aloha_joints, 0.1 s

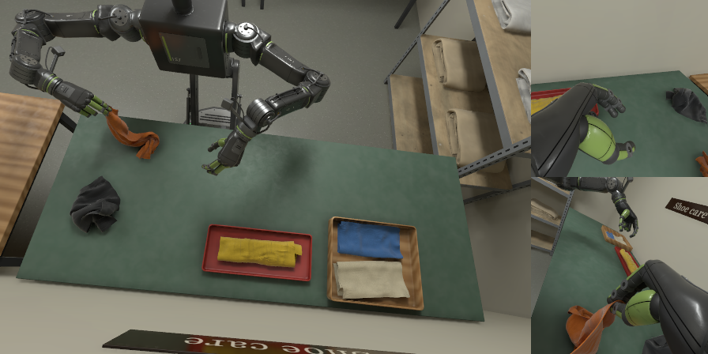R joints 62 83 -46 114 137 -61 -39, 377 -229 212, 2 43 -90, 38 83 40, 0, tips 14 40 124, 25 48 125, 6 47 126, -10 43 56, -22 42 51. L joints 88 61 -67 106 92 -55 60, 524 158 250, 0 -69 -72, -100 1 -1, 47, tips 15 -16 124, 24 -77 126, 6 -78 125, -10 -40 66, -22 -39 60. Torso joints 379. Base. Camera 840 306 1005, -34 5 -94, -9 99 8
[1.528, 1.058, -1.173, 1.842, 1.607, -0.962, 1.053, 0.49, 0.015, -0.016, 0.124, 0.024, -0.077, 0.126, 0.006, -0.078, 0.125, -0.010, -0.040, 0.066, -0.022, -0.039, 0.060, 1.085, 1.444, -0.810, 1.998, 2.388, -1.064, -0.685, 0.00, 0.014, 0.040, 0.124, 0.025, 0.048, 0.125, 0.006, 0.047, 0.126, -0.010, 0.043, 0.056, -0.022, 0.042, 0.051, 0.379, 0.000, 0.000, 0.000]

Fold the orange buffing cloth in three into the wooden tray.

[1.470, 1.104, -1.146, 1.877, 1.665, -0.869, 1.050, 0.49, 0.015, -0.016, 0.124, 0.024, -0.078, 0.126, 0.006, -0.078, 0.125, -0.010, -0.040, 0.065, -0.021, -0.039, 0.060, 1.241, 1.420, -0.858, 2.016, 2.294, -1.028, -0.432, 0.00, 0.021, 0.080, 0.101, 0.018, 0.030, 0.115, 0.003, 0.028, 0.113, -0.010, 0.043, 0.056, -0.021, 0.041, 0.051, 0.380, 0.000, 0.000, 0.000]
